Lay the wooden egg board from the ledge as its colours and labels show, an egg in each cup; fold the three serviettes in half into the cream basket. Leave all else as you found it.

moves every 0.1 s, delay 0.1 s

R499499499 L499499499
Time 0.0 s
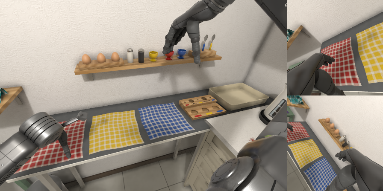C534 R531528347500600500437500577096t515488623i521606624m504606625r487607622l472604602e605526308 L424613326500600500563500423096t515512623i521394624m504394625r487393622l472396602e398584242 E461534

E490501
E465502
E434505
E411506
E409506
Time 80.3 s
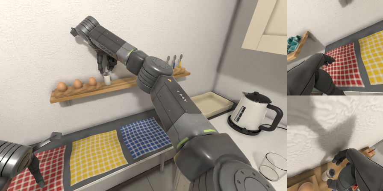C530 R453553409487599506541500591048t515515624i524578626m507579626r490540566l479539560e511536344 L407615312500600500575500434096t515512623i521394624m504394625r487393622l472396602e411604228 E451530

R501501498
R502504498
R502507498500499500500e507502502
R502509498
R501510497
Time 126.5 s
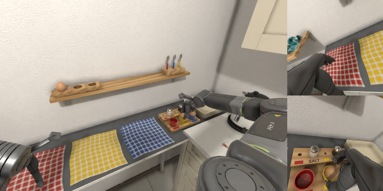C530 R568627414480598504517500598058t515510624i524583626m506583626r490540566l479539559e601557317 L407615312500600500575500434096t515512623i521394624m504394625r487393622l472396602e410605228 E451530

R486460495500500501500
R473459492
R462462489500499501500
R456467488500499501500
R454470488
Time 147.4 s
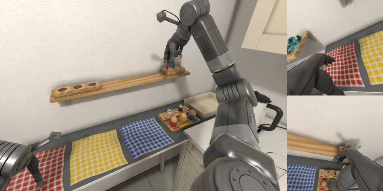C530 R531539395486599499495500600056t515511625i524582626m506582626r490541566l479539560e578551339 L407615312500600500575500434096t515512623i521394624m504394625r487393622l472396602e410604228 E451530

B507481490
B511469484
B515459479
B517453477
R501502504 B518451476
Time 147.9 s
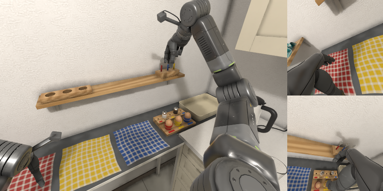C530 R532539396486599500495499600056t515511625i524582626m506582626r490541566l479539560e579551340 L407614313500600500575500434096t515512623i521394624m504394625r487393622l472396602e412605230 E451530

B517452476
B515457478
B512466483
B509477488
B505488494
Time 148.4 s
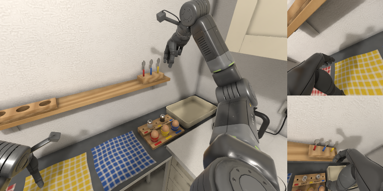C530 R531540395486599499495500600056t515511625i524582626m506582626r490541566l479539560e577551337 L406614311500600499575500434096t515512623i521394624m504394625r487393622l472396602e410605227 E451530

hold
hold
hold
hold
hold
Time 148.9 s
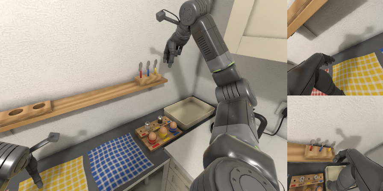C530 R531539395486599500495500600056t515511625i524582626m506582626r490541566l479539560e578551339 L407614312500600500575500434096t515512623i521394624m504394625r487393622l472396602e411605229 E451530

hold
hold
hold
hold
hold
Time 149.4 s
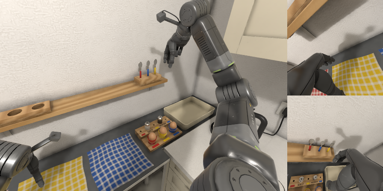C530 R531540395486599499495500600056t515511625i524582626m506582626r490541566l479539560e578551338 L407615312500600500575500434096t515512623i521394624m504394625r487393622l472396602e410604228 E451530

R499498503t500501500m501498500
R498498508500500499500t500506500i500494500m501492500
R495497513500500498500t500511500i500489500m500488500
R493496517500499497500t500511499i500489499m500494499
R491495522501499497500t500504499m500495499
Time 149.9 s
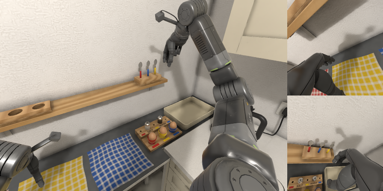C530 R530539400488599499495500600039t515519625i524574626m506573626r490541566l479539560e573550341 L407614312500600500575500434096t515512623i521394624m504394625r487393622l472396602e410604228 E451530

R490495526501500497500t500503500i500497500
R489495528501500496500t500501500i500499500m500498500
R489495529501500495500t501506499i500497499m500497499r500500498l500500498
R488496529501499495500t500499500i500499500m500501500r500499501l500499500
R488497527501500496500t500503500i500499500m500499500r500499500l500500499
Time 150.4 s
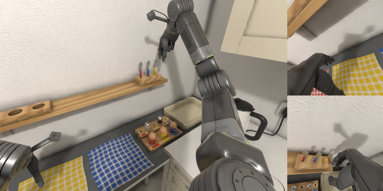C530 R525537414494600499494500600028t515525624i524568625m506569625r490541565l479539559e559544346 L407615312500600500575500434096t515512623i521394624m504394625r487393622l472396602e410604228 E451530

R488498524501500497500t500499501i500502501m500501501r500500501l500500501
R489499520501500497500t500503500i500499500m500498500l500501500
R491502515t500499500i500501500m500501500l500500501
R494505510501500498500
R497507505m500501500
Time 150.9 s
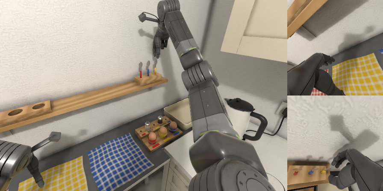C530 R520538425499600499493501600029t515525624i524568625m506569625r490540566l479539560e548539348 L407615312500600500575500434096t515512623i521394624m504394625r487393622l472396602e411605228 E451530

R499506501
R500503498
hold
hold
hold
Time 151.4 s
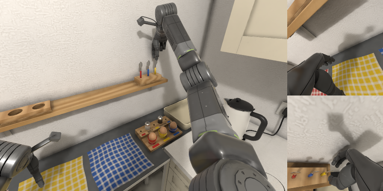C530 R519541427500600500493500600030t515524624i524569625m507570625r490540566l479539560e548541348 L407615312500600500575500434096t515512623i521394624m504394625r487393622l472396602e411605228 E451530

R500499498
hold
R500501498
R500504498
R500508498
R501511498
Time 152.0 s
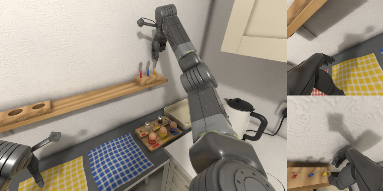C530 R519542427500600500493500600030t515524624i524569625m507570625r490540566l479539560e549542348 L407615312500600500575500434096t515512623i521394624m504394625r487393622l472396602e411605228 E451530

R501513498
R500513498
R499513498
R500513498
R500513498e510506498
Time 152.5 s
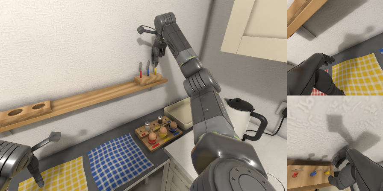C530 R519550427500600500493500600030t515524624i524569625m507570625r490540566l479539560e553548348 L407615312500600500575500434096t515512623i521394624m504394625r487393622l472396602e411604228 E451530

R500512498
R501510498
R500508498
R500506499500501500500
R500504498
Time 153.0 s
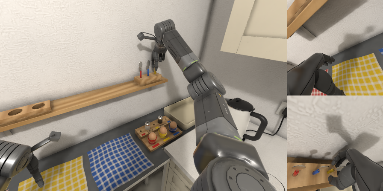C530 R519556427500600500494500600030t515524624i524569625m507570625r490540566l479539560e557550347 L407614312500600500575500434096t515512623i521394624m504394625r487393622l472396602e410604228 E451530

R500502498
hold
R500498498
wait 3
Rt500502500i500498500m500498500
Rt500505500i500496500m500495500
Ri500496500
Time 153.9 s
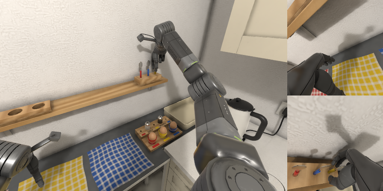C530 R519557427500600500494500600028t515525624i524568625m506569625r490540566l479539560e557550347 L407614312500600500575500434096t515512623i521394624m504394625r487393622l472396602e411604228 E451530

Rt500504500i500495500m500495500
Rt500504500i500495500m500495500
Ri500495500m500495500
Rt500503500i500495500m500495500
Rt500504500i500495500m500495500
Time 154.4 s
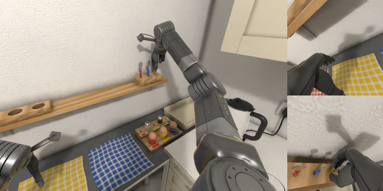C530 R519557427500600500494500600014t515532624i524560625m506560625r490540566l479539560e557550347 L407614312500600500575500434096t515512623i521394624m504394625r487393622l472396602e411604228 E451530

Rt500504500i500495500m500495500
Rt500504500i500495500m500495500
Rt500504500i500495500m500495500
Rt500501500m500497500
Rt500504499i499498499m500498499r500500499l500500499
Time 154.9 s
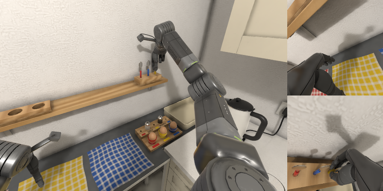C530 R519557427500600500494500600003t515536625i524553626m507554626r490540566l479539560e557550347 L407614312500600500575500434096t515512623i521394624m504394625r487393622l472396602e411604228 E451530

Rt500509496i499498498m499497497r500500497l501500497
hold
Rt501509497i499496499m500495498r500500497l501501497
Ri499495499r500500497
Rt500507499r500500497l500500498
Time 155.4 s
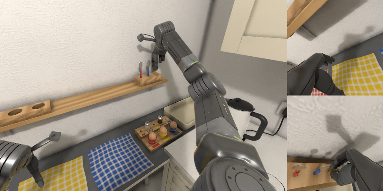C530 R519557427500600500494500600001t516538623i524553625m506554625r490540562l479540556e557550347 L407614312500600500575500434096t515512623i521394624m504394625r487393622l472396602e411604228 E451530

Rt500508498r500500497l500500498
hold
R500497498r500501497l500501498
R500496498
R500494498
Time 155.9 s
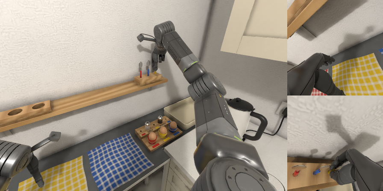C530 R519556427500600500494500600001t516537624i524553625m507553625r490540559l479540553e557550347 L407614312500600500575500434096t515512623i521394624m504394625r487393622l472396602e411604228 E451530

R500493498r500501499l500501498
R500491498
R500489498
R500488498m499495498r499501499
R500488498501500500500
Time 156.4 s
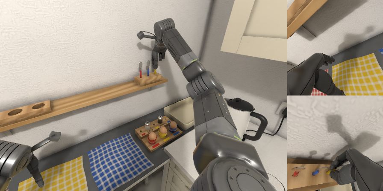C530 R519553427500600500494500600001t516537624i524553625m507553625r490542557l478542551e555549347 L407614312500600500575500434096t515512623i521394624m504394625r487393622l472396602e411604228 E451530

R500488498
R500488498
R500488498500499500500t499506498i499498499m500497498
R500487498r500500501l501500501
R500488498l501499502
